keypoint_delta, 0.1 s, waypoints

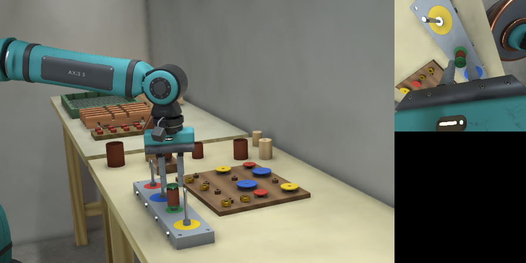R -79 419 1237, 0 100 0, -100 0 -2, 27. Camera 517, -1 24 97, 100 5 0

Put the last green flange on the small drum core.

R500508499475499501527499502
